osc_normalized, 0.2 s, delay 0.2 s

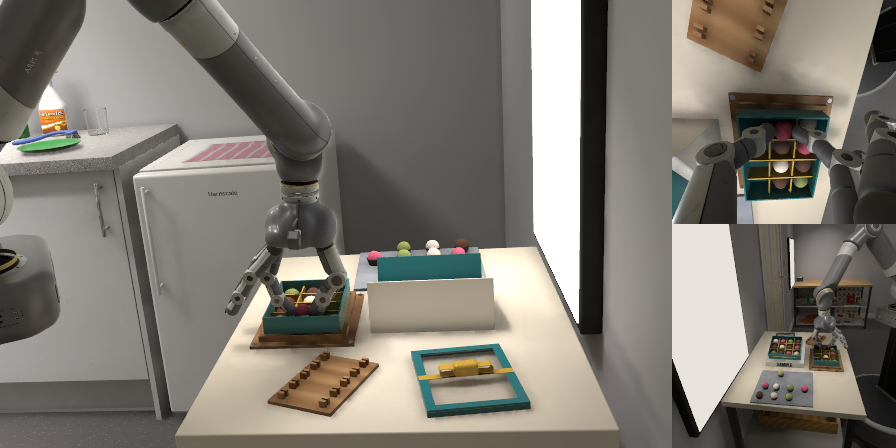R 527 -43 59, -7 4 -100, -86 50 8, 22, tips 0 -24 176, 30 109 169, 0 21 178, -30 108 169. Base. Camera 167 -1112 515, 36 89 -28, 91 -40 -9

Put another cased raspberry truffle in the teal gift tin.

[0.012, -0.005, 0.006, 0.000, 0.000, 0.000, 0.68, 0.000, -0.025, 0.006, 0.000, 0.000, 0.000, 0.000, 0.026, 0.006, 0.000, 0.000, 0.000, 0.000, 0.000, 0.000]
